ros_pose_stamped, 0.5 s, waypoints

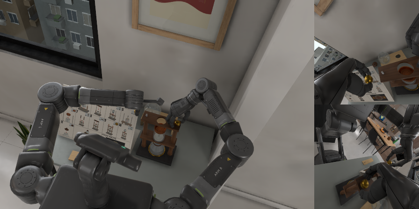R 497 -186 1050, 0 0 -100, -50 87 0, 38, tips 15 20 124, 24 74 126, 6 74 126, -10 40 66, -21 39 59. L 492 6 1080, 0 0 -100, -98 -22 0, 19, tips 15 -28 124, 24 -62 126, 6 -63 125, -10 -42 56, -22 -42 51. Base. Camera -253 -151 2037, 64 6 -76, 20 -98 9
right_pose: {position: {x: 0.4972, y: -0.1857, z: 1.0498}, orientation: {x: -0.257, y: 0.966, z: 0.002, w: 0.000}}
right_gripper: {position: 0.0381}
right_thumb: {thumb_x: 0.0149, thumb_y: 0.0204, thumb_z: 0.1242}
right_index: {index_x: 0.0238, index_y: 0.0735, index_z: 0.1258}
right_middle: {middle_x: 0.0065, middle_y: 0.0735, middle_z: 0.1257}
right_ring: {ring_x: -0.0099, ring_y: 0.0400, ring_z: 0.0658}
right_little: {little_x: -0.0208, little_y: 0.0395, little_z: 0.0592}
left_pose: {position: {x: 0.4924, y: 0.0063, z: 1.0802}, orientation: {x: -0.781, y: 0.624, z: 0.002, w: 0.001}}
left_gripper: {position: 0.0189}
left_thumb: {thumb_x: 0.0151, thumb_y: -0.0284, thumb_z: 0.1243}
left_index: {index_x: 0.0241, index_y: -0.0622, index_z: 0.1261}
left_middle: {middle_x: 0.0064, middle_y: -0.0625, middle_z: 0.1251}
left_ring: {ring_x: -0.0104, ring_y: -0.0420, ring_z: 0.0561}
left_little: {little_x: -0.0221, little_y: -0.0422, little_z: 0.0507}
base: {forward: 0.0000, left: 0.0000, turn_left: 0.000}

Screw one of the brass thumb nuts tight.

right_pose: {position: {x: 0.4971, y: -0.1859, z: 1.0488}, orientation: {x: -0.255, y: 0.967, z: 0.001, w: 0.000}}
right_thumb: {thumb_x: 0.0153, thumb_y: 0.0200, thumb_z: 0.1244}
right_middle: {middle_x: 0.0065, middle_y: 0.0737, middle_z: 0.1257}
right_ring: {ring_x: -0.0092, ring_y: 0.0401, ring_z: 0.0659}
right_little: {little_x: -0.0212, little_y: 0.0397, little_z: 0.0584}
left_pose: {position: {x: 0.5145, y: -0.0371, z: 1.0652}, orientation: {x: -0.807, y: 0.590, z: 0.000, w: 0.003}}
left_gripper: {position: 0.0047}
left_thumb: {thumb_x: 0.0160, thumb_y: -0.0412, thumb_z: 0.1213}
left_index: {index_x: 0.0226, index_y: -0.0535, index_z: 0.1239}
left_middle: {middle_x: 0.0063, middle_y: -0.0582, middle_z: 0.1236}
left_ring: {ring_x: -0.0101, ring_y: -0.0418, ring_z: 0.0564}
left_little: {little_x: -0.0213, little_y: -0.0409, little_z: 0.0519}
base: {forward: -0.0003, left: -0.0001, turn_left: 0.000}
